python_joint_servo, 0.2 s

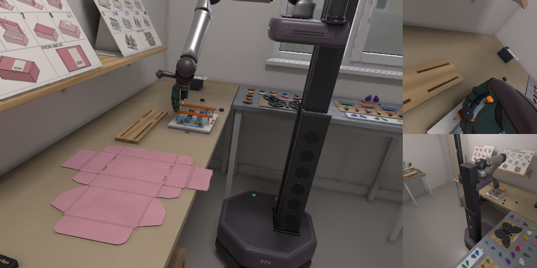R joints 2 95 38 81 72 -71 -21, 511 105 864, 1 0 -100, 41 -91 1, 19, tips 15 28 124, 24 60 125, 7 62 126, -10 43 57, -22 41 51. Torso joints 961. Base. Camera 188 1274 1294, 15 -90 -42, -98 -20 7
arm.servo_j([0.030, 1.655, 0.664, 1.410, 1.264, -1.243, -0.373])
arm.gripper.move(0.019)
arm.move_thumb(0.015, 0.028, 0.124)
arm.move_index(0.024, 0.060, 0.125)
arm.move_middle(0.007, 0.062, 0.126)
arm.move_ring(-0.010, 0.043, 0.057)
arm.move_little(-0.022, 0.041, 0.051)
torso.move(0.961)
base.move(0.000, 0.000, 0.000)

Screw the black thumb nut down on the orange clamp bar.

arm.servo_j([0.022, 1.743, 0.803, 1.146, 1.581, -1.430, -0.198])
arm.gripper.move(0.004)
arm.move_thumb(0.019, 0.047, 0.118)
arm.move_index(0.022, 0.051, 0.123)
arm.move_middle(0.006, 0.053, 0.122)
arm.move_ring(-0.010, 0.042, 0.057)
arm.move_little(-0.021, 0.041, 0.051)
